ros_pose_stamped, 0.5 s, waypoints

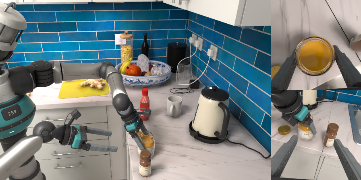R 437 173 1049, 51 76 -40, 83 -56 2, 80. L 496 327 950, 45 19 -87, 40 -92 0, 70. Camera 874 -238 1562, -55 70 -45, 79 62 0
right_pose: {position: {x: 0.4367, y: 0.1734, z: 1.0494}, orientation: {x: -0.736, y: -0.398, z: -0.485, w: 0.252}}
right_gripper: {position: 0.0795}
left_pose: {position: {x: 0.4961, y: 0.3266, z: 0.9496}, orientation: {x: -0.948, y: -0.196, z: -0.247, w: 0.050}}
left_gripper: {position: 0.0696}

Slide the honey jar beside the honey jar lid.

right_pose: {position: {x: 0.4366, y: 0.1731, z: 1.0497}, orientation: {x: -0.736, y: -0.398, z: -0.486, w: 0.252}}
left_gripper: {position: 0.0800}
